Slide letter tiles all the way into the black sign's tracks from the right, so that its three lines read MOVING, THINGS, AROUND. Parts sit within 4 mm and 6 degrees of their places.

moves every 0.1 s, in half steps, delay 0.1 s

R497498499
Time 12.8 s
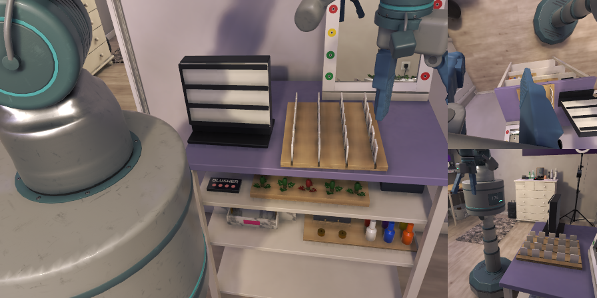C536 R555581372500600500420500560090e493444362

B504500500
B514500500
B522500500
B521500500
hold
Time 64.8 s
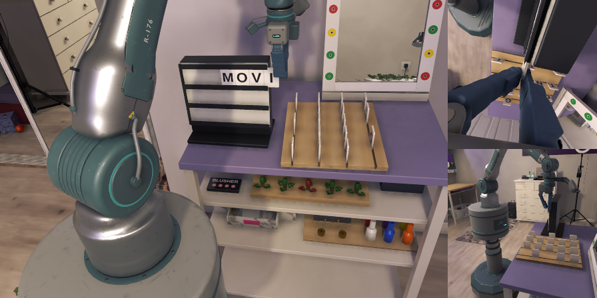C536 R527611477500600499527500596003e479501408

R488498502
R488498502
R488498502
R487498500
R489498499
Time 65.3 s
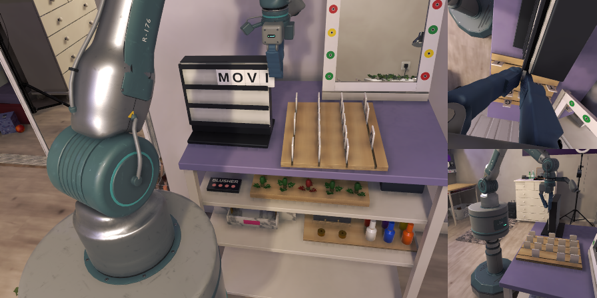C536 R524611478500600499527501596003e478500408

R489498499
hold
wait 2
R499498498500500500512
hold
hold
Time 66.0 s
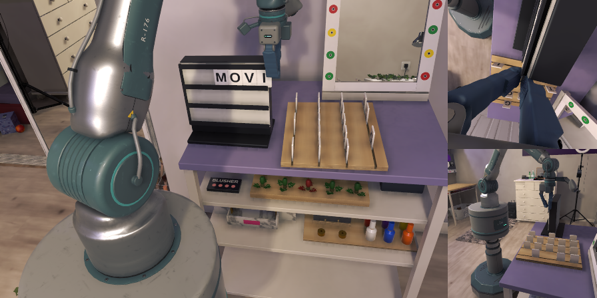C536 R523611478500600499527501596003e477500408

hold
hold
hold
R504498499
R515496499
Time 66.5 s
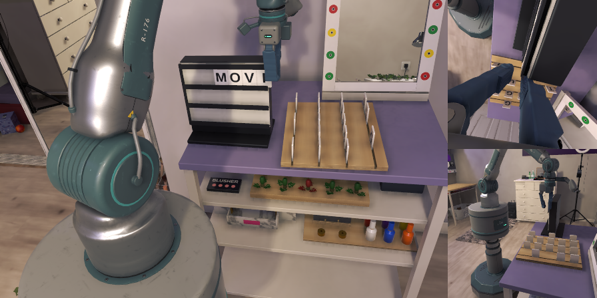C536 R523611478500600499527501596018e477500408

R532496500500502500500
R552496500500506500500
R561500499500514500500
R558504502500526500500
R548508505502534499500
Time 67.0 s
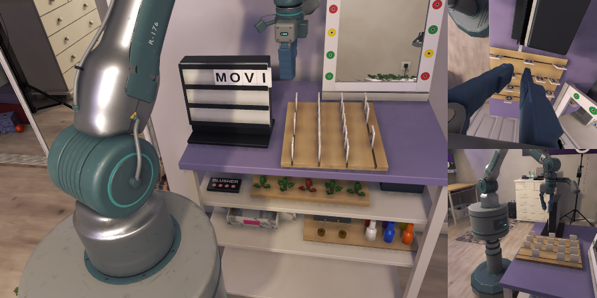C536 R534611479500600499534501594018e483503409

R544508507502538499500
R542508505499538498500
R540510506499536498500
R540512508499536498500
R539512509502536499500
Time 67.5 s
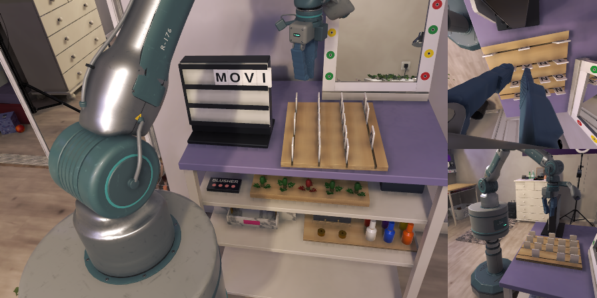C536 R546615481500600499564501577018e490510413

R538516507502536499500
R538516507499538498500
R538518507499538498500
R536520507500536500500
R535520505502536499500
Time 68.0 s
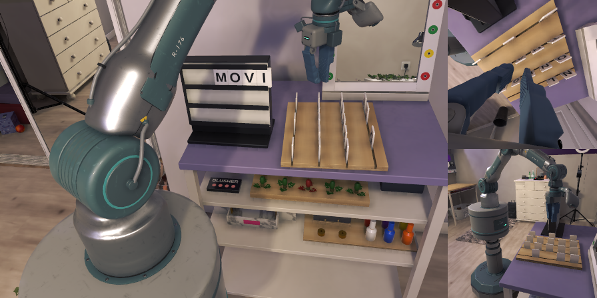C536 R557619483500600500586501551018e497517417

R535522505501536497500
R533524506499536498500
R532526507500536500500
R532528507500538500500
R529528505499538498500
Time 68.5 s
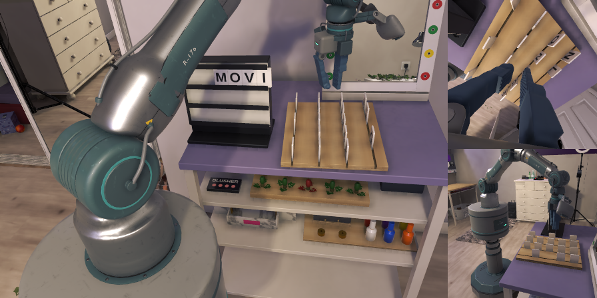C536 R566627485499600500598501519018e504526420

R527530504499536498500
R525530505502536499500
R525538505502532499500
R522548503499526498500
R516548503499516498500
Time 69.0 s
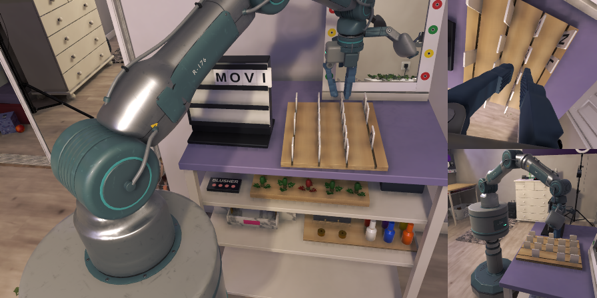C536 R574636486500600500599500487018e510536423

R507536502
R502518499
R497506499
R497500499500500500500
hold
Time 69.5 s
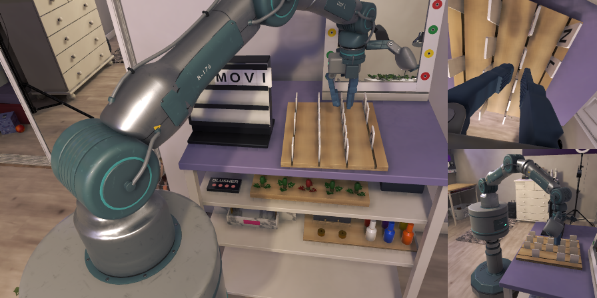C536 R575644487500600500598500482018e512543424

hold
R497504499
R497516499
R497528499
R497532499
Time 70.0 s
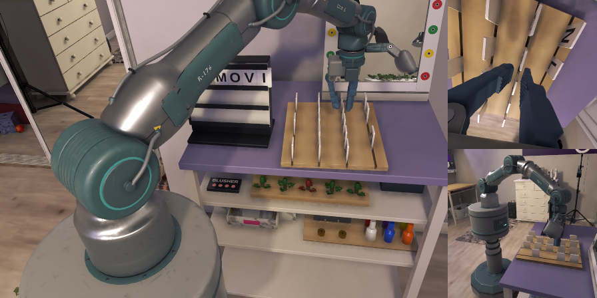C536 R575646487500600500598500482018e512544425

R496530499
R494524500
R494514500
R494508500
hold
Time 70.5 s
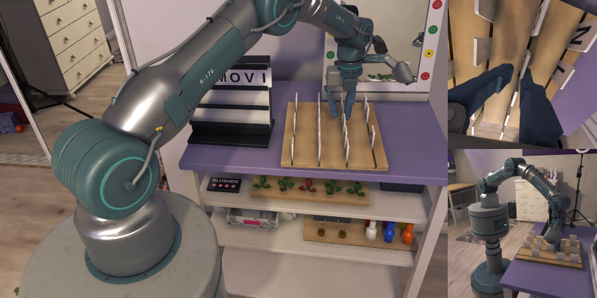C536 R575653487500600500598500482018e513547426

hold
R497496499500500500482
hold
hold
hold
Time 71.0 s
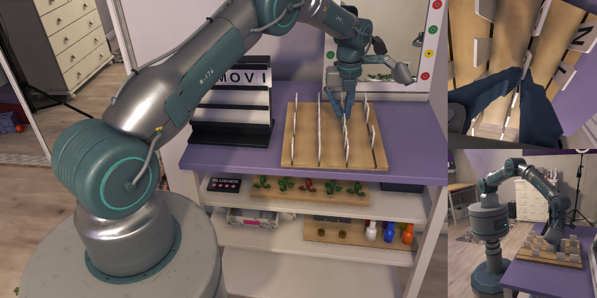C536 R574654487500600500598500482003e513547426

R497496499
R499484498
R499468498
R497444499500496500500
R497428497500490500500
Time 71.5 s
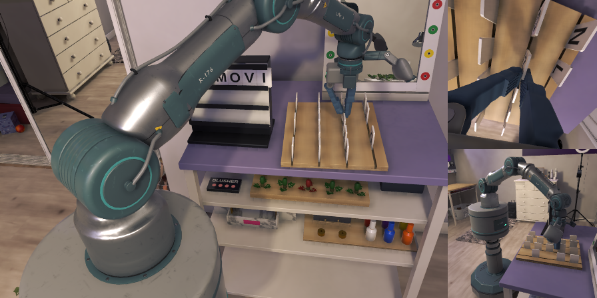C536 R575650487500600500598500482003e513546425

R492430496500478500500
R491442492500468500500
R486454490500464500500
R484458488500464500500
R479458488500464500500
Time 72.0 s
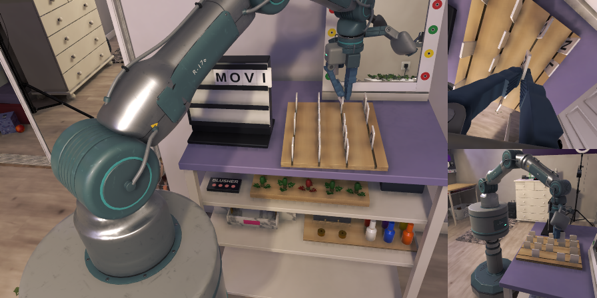C536 R573635486500600500600500503003e510536422

R477458487500464500500
R474462483500464500500
R472464484500464500500
R469466483500462500500
R469466483500462500500
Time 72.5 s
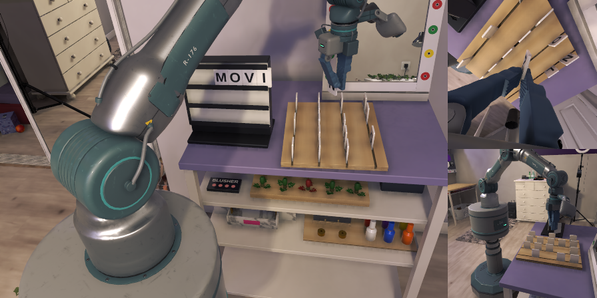C536 R567625482500600500592500540003e505526419

R467468483501464502500
R467470481501464502500
R465474482500464500500
R463474483500464500500
R462474485498464501500
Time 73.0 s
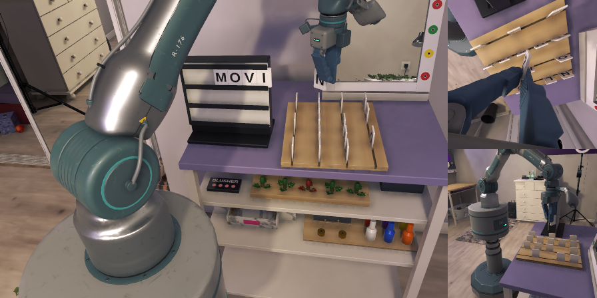C536 R559618478500600500575500566003e498516414

R462476485498464501500
R460478486500464500500
R458480488501464502500
R457482491501464502500
R456486493500464500500
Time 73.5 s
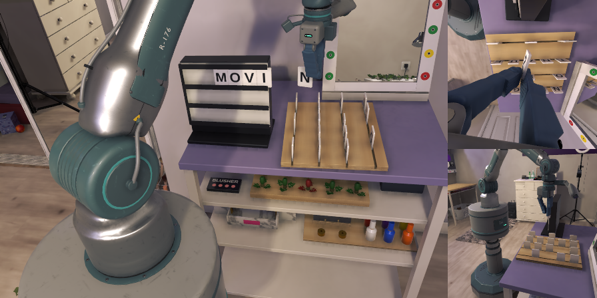C536 R548612474500600500546500589003e491508409

R446490496500470500500
R441494500500476500500
R453498503
R468498504501496502500
R484500503
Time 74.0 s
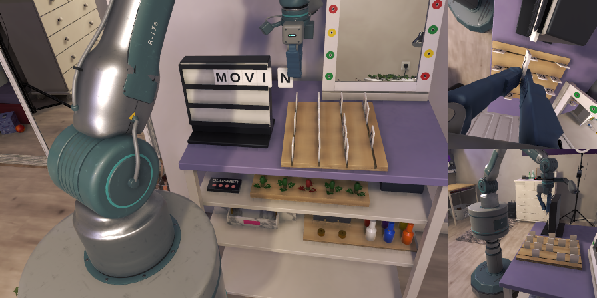C536 R536611475501600500526500597003e483502407

hold
hold
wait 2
R494498500
R489496499
R487496500
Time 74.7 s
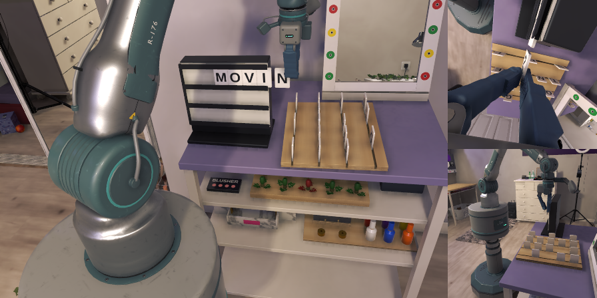C536 R534611475500600500526500597003e483502407

R489496499
R490498501
R490498501
R490498501
R488496502
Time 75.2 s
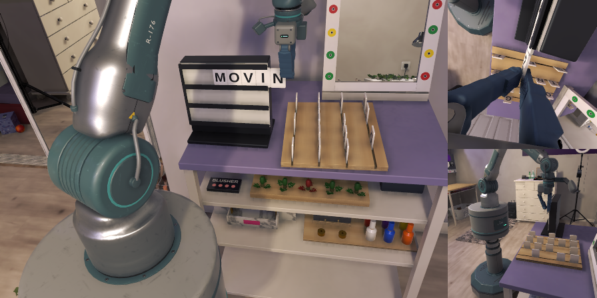C536 R531611476500600500526500597003e481502407

R488496502
R488498502
R490498501
R490498501
R490498501
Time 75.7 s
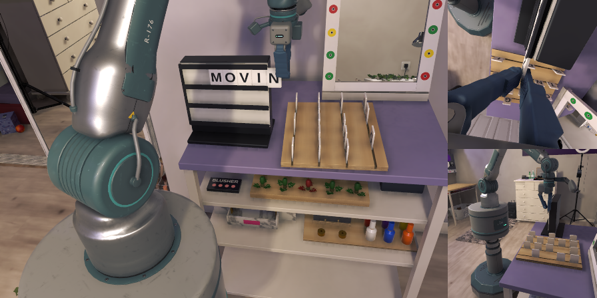C536 R529611477500600500526500597003e480501407

R487498500
R487498500
R489498499
R490498501
R488498502
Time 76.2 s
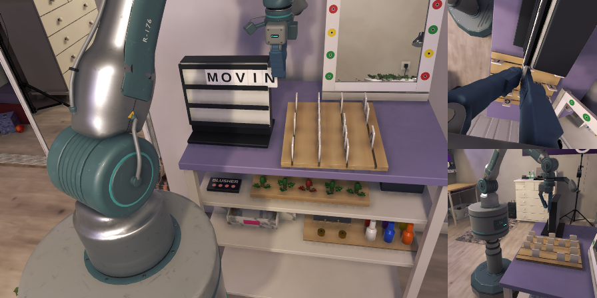C536 R526611477500600500526500597003e479500407

R488498502
R489498499
R489498499
R491498499
hold
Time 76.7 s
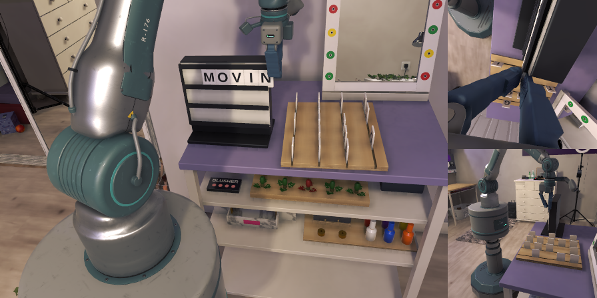C536 R523611478500600500526500597003e478500407

R497498499
hold
hold
hold
R499498498500500500512
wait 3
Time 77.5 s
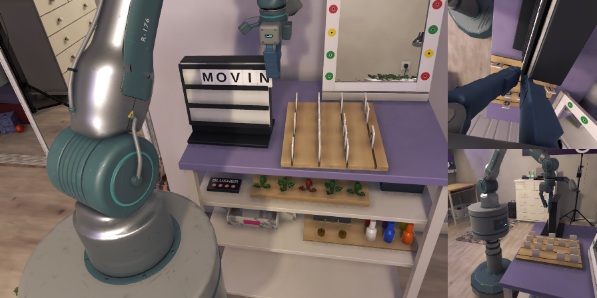C536 R523611478500600500526500597005e477500407

hold
hold
R506498498
R516496497
R534496495500502500500
R556496490500506500500
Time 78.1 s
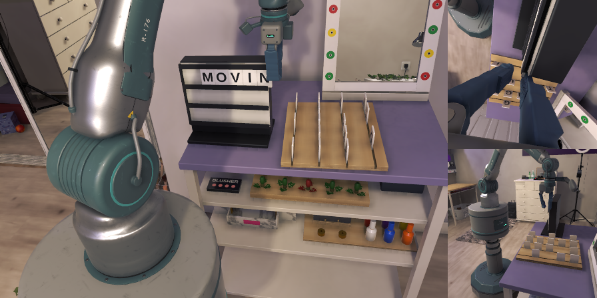C536 R524611478500600500526500597018e478500408

R567500485500514500500
R565502481500526500500
R559504481499534498500
R553506481499536498500
R551508481499538498500
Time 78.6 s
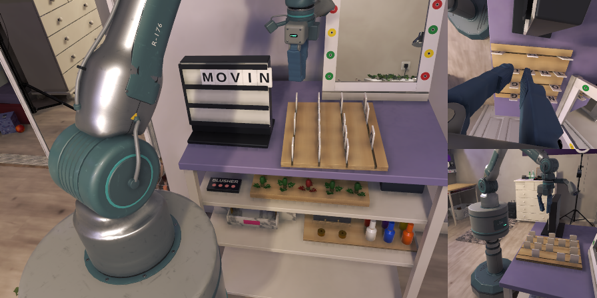C536 R539612475499600500539501592018e486504408

R550512480500538500500
R548512480502538499500
R548512478499538498500
R547512476499536498500
R547516476499536498500
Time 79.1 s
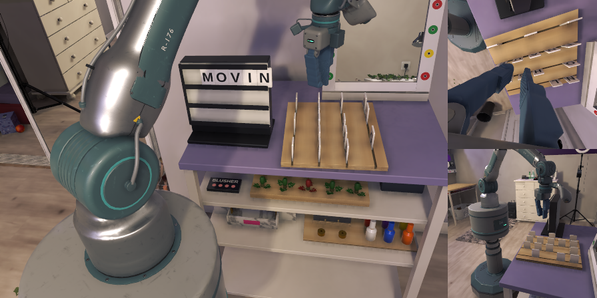C536 R554615470499600500571501570018e494508408

R547516476499538498500
R545516477499538498500
R543518476500538500500
R543518476500538500500
R543522476499536498500
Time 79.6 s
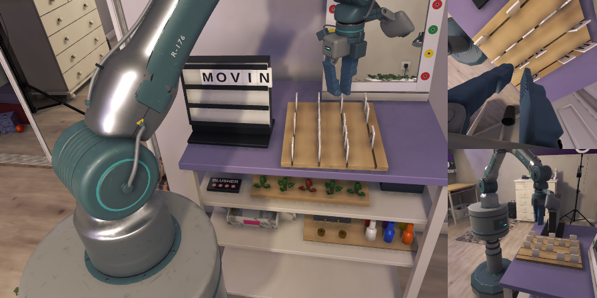C536 R566620464499600500591501542018e502513407

R543524476499536498500
R541526476499538498500
R539526477499538498500
R537530478500536500500
R535534478500536500500
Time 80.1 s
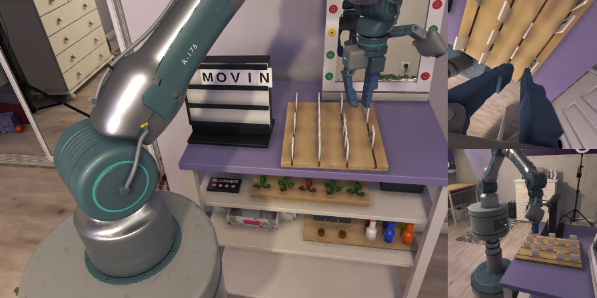C536 R578627457500600500600500508018e509520406

R532544481499532498500
R528552483499526498500
R519550488499516498500
R510538492
R501520497
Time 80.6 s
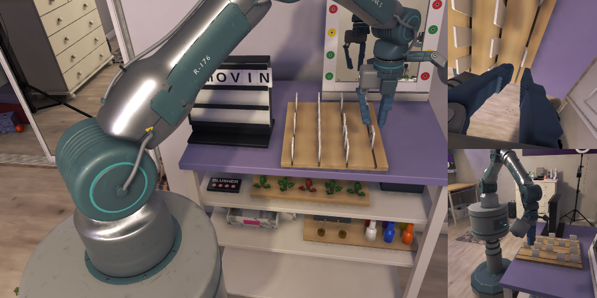C536 R587640452499600500598501482018e517528406

hold
hold
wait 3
R496496501
hold
hold
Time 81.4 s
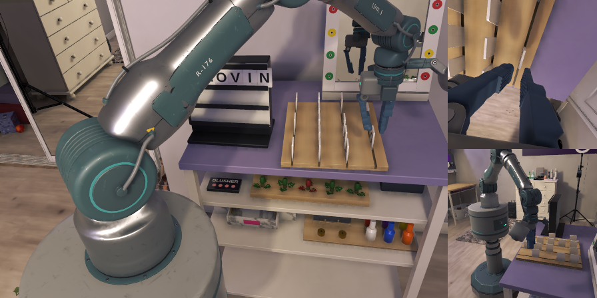C536 R587643452500600500598500482018e518530407

hold
R497506497
R495518497
R495530497
R494536500
R494534500
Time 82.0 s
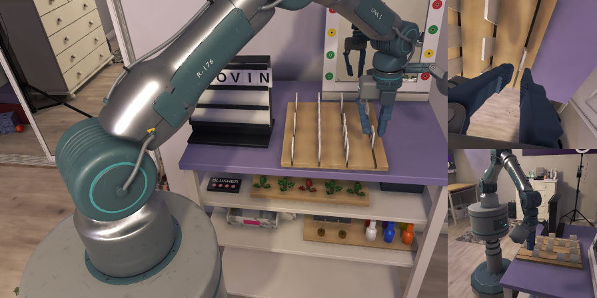C536 R587647452500600500598500482018e519531407

R494526500
R494516500
R494510500
hold
hold
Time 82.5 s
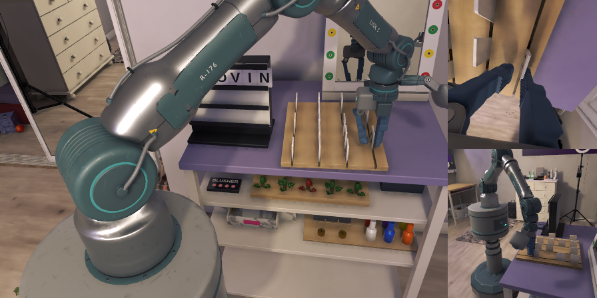C536 R586654452500600500598500482018e520534408

R497496499500500500482
hold
hold
hold
hold
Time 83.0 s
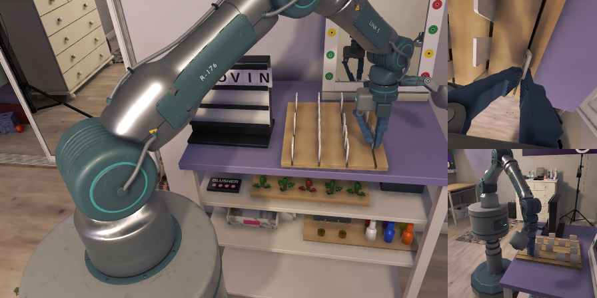C536 R586654452500600500598500482003e520534408

R498496501
R498494501
R498482501
R497466499
R492442501500496500500
R487428504500490500500
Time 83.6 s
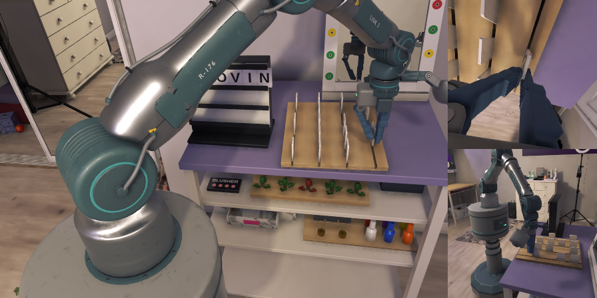C536 R586651452500600500598500482003e519533408

R480428509500478500500
R474442511500468500500
R468452512500464500500
R468458512500462500500
R466460513501462502500
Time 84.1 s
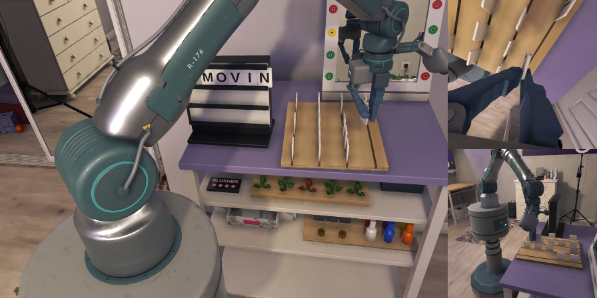C536 R580634455500600500600500507003e512523406

R464462514501464502500
R463462516500464500500
R461464517500462500500
R459466517500462500500
R459468517500464500500
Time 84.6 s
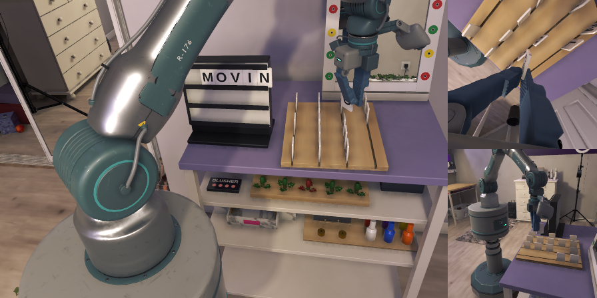C536 R571625459500600500591500541003e505516406

R459470515500464500500
R457470518501464502500
R456472519501464502500
R456474519500464500500
R455476517500464500500
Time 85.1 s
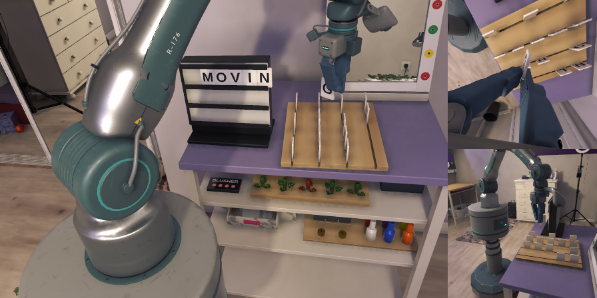C536 R560617464500600499572500569003e498510406

R455476517501462502500
R456478519501462502500
R456480519500464500500
R453484517500464500500
R451486518500464500500
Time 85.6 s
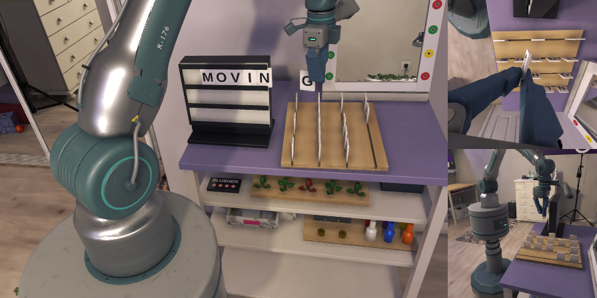C536 R549612469500600499545501589003e491506406

R446488522501470502500
R442494523501478502500
R453498517
R468500510500496500500
R484500503
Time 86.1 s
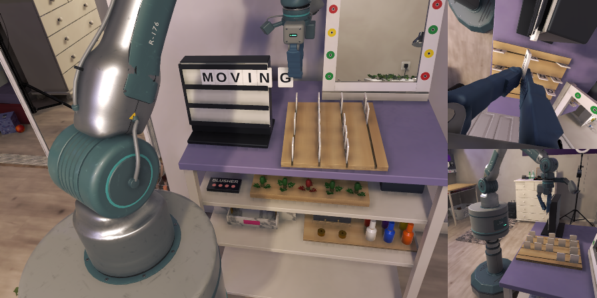C536 R536611475500600499526501597003e484503407

hold
hold
R499498498
hold
hold
R499498498
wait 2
R497498497502502499500
